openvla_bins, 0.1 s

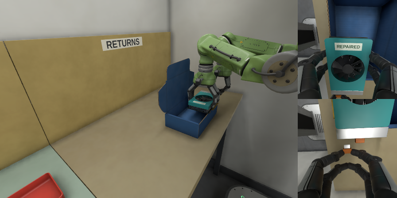R 386 -42 785, 7 91 41, -76 -22 61, 12, tips 18 -13 145, 18 15 145, -18 5 141, -18 -3 141. L 259 12 687, 7 91 41, -77 -21 60, 89, tips 19 54 147, 18 -51 147, -18 -51 146, -18 54 147. Base. Camera 1207, -7 -91 -41

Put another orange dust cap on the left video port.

127 130 124 130 138 133 1 128 128 128 128 128 128 128 128 128 128 128 128 128 128 128 128 128 128 150 128 128 128 128 128 128 128 128 128 128 128 128 128 128 128
